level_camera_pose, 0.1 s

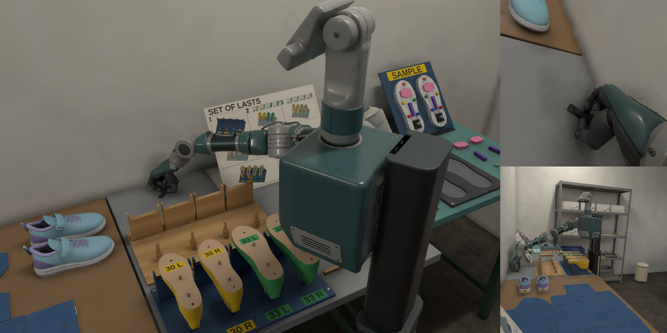R -314 895 1260, 0 100 0, -96 0 27, 8, tips 17 31 106, 18 63 107, 6 44 74, -10 40 66, -22 39 59. Base. Camera 880, -1 53 85, 100 3 0
R422724565500600500404500527008t500500500i500500500m500500500r500500500l500500500 B500500500

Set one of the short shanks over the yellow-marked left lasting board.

R422724565501600500404501527002t500505500i500496501l501500500
